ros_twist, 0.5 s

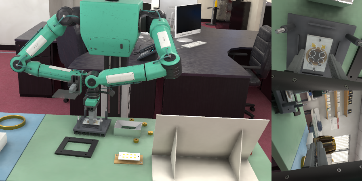R 301 -170 125, 100 0 0, 0 1 100, 4. L 483 -6 54, -1 -1 -100, 100 0 -1, 55. Base. Camera 2004 375 805, -93 -11 -35, -13 99 4

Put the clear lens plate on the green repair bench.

right_twist: {linear: {x: 0.000, y: 0.000, z: 0.000}, angular: {x: 0.00, y: 0.00, z: 0.00}}
right_gripper: {position: 0.000}
left_twist: {linear: {x: 0.002, y: 0.001, z: 0.090}, angular: {x: 0.00, y: 0.00, z: 0.00}}
left_gripper: {position: 0.045}
cmd_vel: {linear: {x: 0.000, y: 0.000}, angular: {z: 0.000}}
